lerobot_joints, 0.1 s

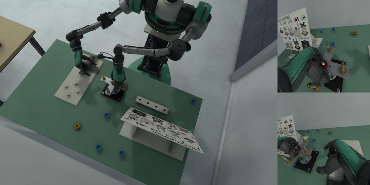R joints 35 42 2 86 83 -74 17, 580 -298 126, -1 77 -64, 100 1 0, 46, tips 15 5 124, 15 89 125, 6 44 74, -10 40 66, -21 39 59. L joints 97 -9 -90 61 49 -90 116, 603 -131 111, 19 -22 -96, -75 -66 0, 24, tips 17 -20 106, 17 -74 107, 7 -44 73, -10 -40 65, -22 -40 57. Torso joints 233. Base. Camera 951 120 1004, -37 -8 -92, -39 92 8
{"right_j1.pos": 34.8, "right_j2.pos": 41.6, "right_j3.pos": 2.2, "right_j4.pos": 86.3, "right_j5.pos": 83.2, "right_j6.pos": -74.4, "right_j7.pos": 16.8, "right_grip.pos": 48, "right_thumb_x.pos": 14.7, "right_thumb_y.pos": 4.8, "right_thumb_z.pos": 124.4, "right_index_x.pos": 15.3, "right_index_y.pos": 88.6, "right_index_z.pos": 125.5, "right_middle_x.pos": 5.9, "right_middle_y.pos": 43.5, "right_middle_z.pos": 74.0, "right_ring_x.pos": -9.7, "right_ring_y.pos": 40.3, "right_ring_z.pos": 66.0, "right_little_x.pos": -21.0, "right_little_y.pos": 38.9, "right_little_z.pos": 59.5, "left_j1.pos": 96.8, "left_j2.pos": -8.5, "left_j3.pos": -89.7, "left_j4.pos": 60.6, "left_j5.pos": 49.0, "left_j6.pos": -89.7, "left_j7.pos": 116.5, "left_grip.pos": 25, "left_thumb_x.pos": 16.6, "left_thumb_y.pos": -19.7, "left_thumb_z.pos": 106.3, "left_index_x.pos": 16.6, "left_index_y.pos": -73.7, "left_index_z.pos": 107.2, "left_middle_x.pos": 6.5, "left_middle_y.pos": -43.8, "left_middle_z.pos": 73.2, "left_ring_x.pos": -9.5, "left_ring_y.pos": -40.1, "left_ring_z.pos": 64.5, "left_little_x.pos": -21.8, "left_little_y.pos": -40.2, "left_little_z.pos": 57.2, "t1.pos": 233.1, "forward.pos": 0.0, "left.pos": 0.0, "turn_left.pos": 0.0}

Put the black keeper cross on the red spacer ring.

{"right_j1.pos": 31.0, "right_j2.pos": 43.8, "right_j3.pos": 3.9, "right_j4.pos": 90.7, "right_j5.pos": 80.6, "right_j6.pos": -73.0, "right_j7.pos": 20.9, "right_grip.pos": 48, "right_thumb_x.pos": 15.0, "right_thumb_y.pos": 5.2, "right_thumb_z.pos": 124.3, "right_index_x.pos": 14.8, "right_index_y.pos": 88.7, "right_index_z.pos": 125.4, "right_middle_x.pos": 5.7, "right_middle_y.pos": 43.6, "right_middle_z.pos": 73.8, "right_ring_x.pos": -9.8, "right_ring_y.pos": 40.6, "right_ring_z.pos": 65.6, "right_little_x.pos": -20.9, "right_little_y.pos": 39.5, "right_little_z.pos": 58.6, "left_j1.pos": 97.7, "left_j2.pos": -4.6, "left_j3.pos": -87.9, "left_j4.pos": 66.2, "left_j5.pos": 49.0, "left_j6.pos": -88.6, "left_j7.pos": 116.0, "left_grip.pos": 25, "left_thumb_x.pos": 16.8, "left_thumb_y.pos": -19.0, "left_thumb_z.pos": 106.3, "left_index_x.pos": 16.6, "left_index_y.pos": -73.8, "left_index_z.pos": 107.2, "left_middle_x.pos": 6.5, "left_middle_y.pos": -43.9, "left_middle_z.pos": 73.7, "left_ring_x.pos": -9.5, "left_ring_y.pos": -40.3, "left_ring_z.pos": 65.2, "left_little_x.pos": -21.7, "left_little_y.pos": -40.2, "left_little_z.pos": 57.9, "t1.pos": 233.1, "forward.pos": 0.0, "left.pos": 0.0, "turn_left.pos": 0.0}
